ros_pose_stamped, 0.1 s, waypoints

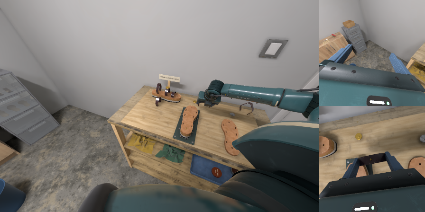R 461 -528 900, 40 -37 -84, -68 -74 0, 74. L 400 417 1234, 95 11 -29, -1 -92 -39, 110. Base. Head -26 40. Camera 106 -37 1325, 69 -33 -64, -43 -90 0
right_pose: {position: {x: 0.4610, y: -0.5279, z: 0.8997}, orientation: {x: 0.893, y: -0.348, z: 0.265, w: 0.102}}
right_gripper: {position: 0.0738}
left_pose: {position: {x: 0.3997, y: 0.4167, z: 1.2342}, orientation: {x: -0.795, y: 0.122, z: -0.574, w: 0.156}}
left_gripper: {position: 0.1100}
base: {forward: 0.0000, left: 0.0000, turn_left: 0.000}
head: {pan: -0.447, tilt: 0.696}

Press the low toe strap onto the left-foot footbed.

right_pose: {position: {x: 0.4662, y: -0.4780, z: 0.9047}, orientation: {x: 0.887, y: -0.368, z: 0.258, w: 0.108}}
right_gripper: {position: 0.0639}
left_pose: {position: {x: 0.3996, y: 0.4167, z: 1.2343}, orientation: {x: -0.795, y: 0.122, z: -0.574, w: 0.156}}
head: {pan: -0.436, tilt: 0.696}
